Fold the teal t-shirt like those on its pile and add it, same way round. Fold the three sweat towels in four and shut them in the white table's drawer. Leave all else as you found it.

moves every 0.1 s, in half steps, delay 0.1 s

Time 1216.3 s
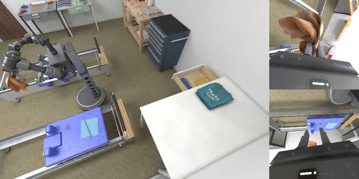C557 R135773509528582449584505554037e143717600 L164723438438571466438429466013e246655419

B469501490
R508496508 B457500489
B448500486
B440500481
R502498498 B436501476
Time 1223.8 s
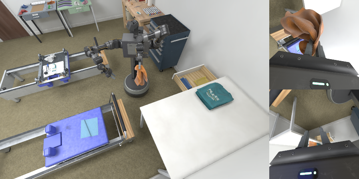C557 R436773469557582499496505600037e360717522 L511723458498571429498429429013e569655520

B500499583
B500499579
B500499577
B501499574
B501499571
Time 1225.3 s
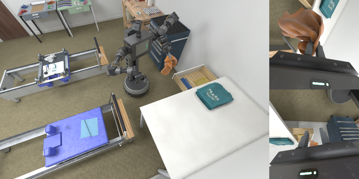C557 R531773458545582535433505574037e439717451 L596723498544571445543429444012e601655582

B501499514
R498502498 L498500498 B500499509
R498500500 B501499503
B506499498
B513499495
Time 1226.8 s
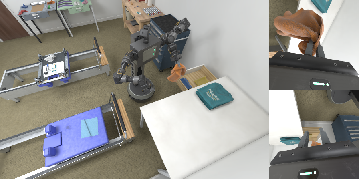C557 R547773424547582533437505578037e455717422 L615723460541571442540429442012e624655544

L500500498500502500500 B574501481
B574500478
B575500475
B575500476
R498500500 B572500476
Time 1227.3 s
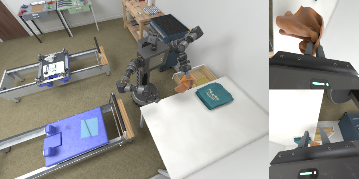C557 R558773390549582529443505582037e465717395 L628723421536571439536429439012e644655504

B571500475
B568500476
B566500477
L498500500500502498500 B562500477
B556500479
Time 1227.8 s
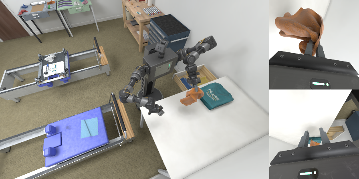C557 R564773357552582525450505586037e472717369 L636723382531571436531429436012e658655464

L498498504 B552500481
L500498504 B545500484
R500498504 B538500486
B531500488
B524500491
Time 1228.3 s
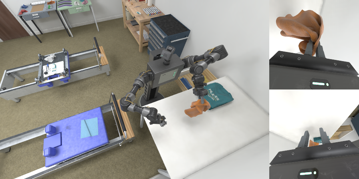C557 R566773333553582522455505589037e475717351 L640724354527571435527429435012e667655434

B517500494
L500498504 B509500497
hold
hold
hold
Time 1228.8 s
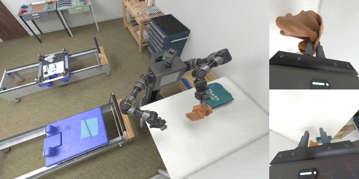C557 R566773326553582521457505590037e475717346 L640724345525571434525429434012e669655425

hold
hold
hold
hold
hold
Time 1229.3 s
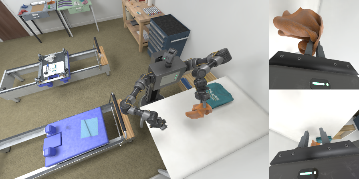C557 R566773326553582521457505590037e476717346 L640723346526571434525429434012e669655425

hold
hold
hold
hold
hold
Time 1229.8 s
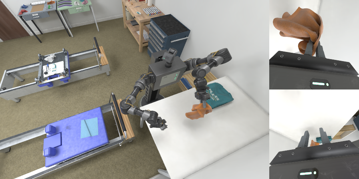C557 R566773326553582521457505590037e476717346 L640723346526571434525429434012e669655425

hold
hold
hold
hold
hold
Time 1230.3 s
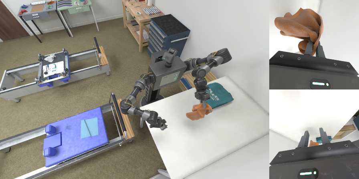C557 R566773326553582521457505590037e476717346 L640723346526571434525429434012e669655425

hold
hold
hold
hold
hold
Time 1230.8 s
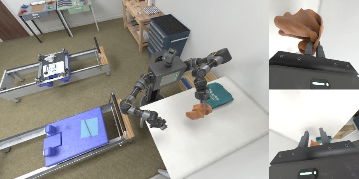C557 R566773326553582521457505590037e476717346 L640723346526571434525429434012e669655425

hold
hold
hold
hold
hold
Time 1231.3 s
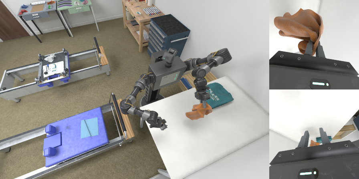C557 R566773326553582521457505590037e476717346 L640723346526571434525429434012e669655425

hold
hold
hold
hold
hold
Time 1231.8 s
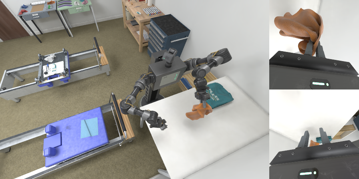C557 R566773326553582521457505590037e476717346 L640723346526571434525429434012e669655425

hold
hold
hold
hold
hold
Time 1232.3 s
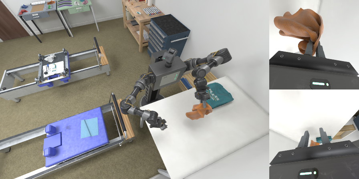C557 R566773326553582521457505590037e476717346 L640723346526571434525429434012e669655425

hold
hold
hold
hold
hold
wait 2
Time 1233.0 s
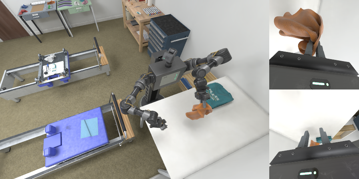C557 R566773326553582521457505590037e476717346 L640723346526571434525429434012e669655425

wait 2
R502500502500500498500 L500498500500506500500
R502500502502500496500 L498498500500514500500
R506502502504502494500 L496498500500522498500
R508502504504502494500 L496500500500526498500
R508502506504502492500 L496498498500530500500
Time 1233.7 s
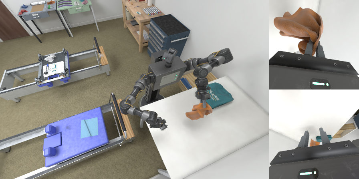C557 R567773327556580522458505591037e475718346 L640723346519570432518429432012e673656426

R508502506506500492500 L494498498500530500500
R510502506506500492500 L494498500500530500500
R512502506504502492500 L494498500500530500500
R512502506504502490500 L494496500500530500500
R512500506506502490497 L494496500500530500500
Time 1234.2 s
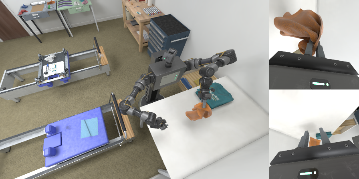C557 R570774328562575525459504591037e474721347 L638723346500570429500429430012e686661429

R512502506506502492500 L492498500500530500500e538518512
R512502506504502492500 L494498500500530500500
R514500508504500492500 L494498500500530498500
R514500508506500492500 L494498500500530498500
R514500508506502492500 L494496500500530500500
